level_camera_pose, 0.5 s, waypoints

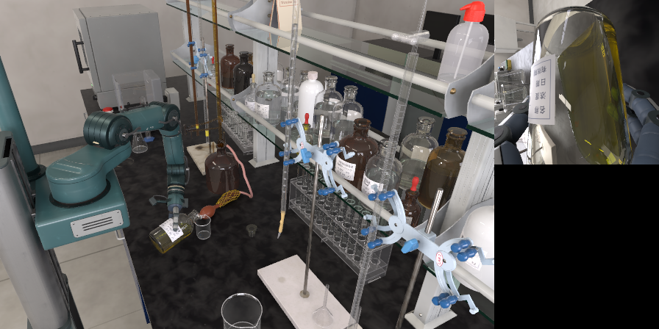R -258 828 978, 2 59 -81, -29 78 56, 75, tips 0 -45 123, 10 45 123, -10 43 123. Camera 917, -1 50 86, 100 1 0
R435707494502559419471578556075t500500500i500500500m500500500

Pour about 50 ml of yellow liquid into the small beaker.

R435707495502559419471578556060t500542489i500464495m500465494
